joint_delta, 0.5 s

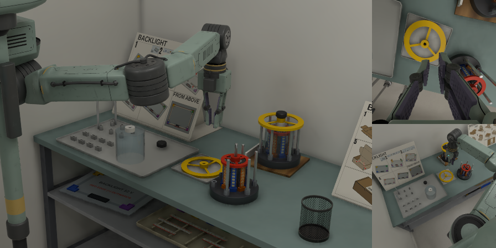R joints 74 97 -85 93 -83 94 1, 707 -253 170, 0 -1 -100, 31 -95 1, 16. Torso joints 587. Camera -604 -1301 827, 70 61 -37, 67 -75 2

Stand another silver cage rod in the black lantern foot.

R374508507582520494609503 T499
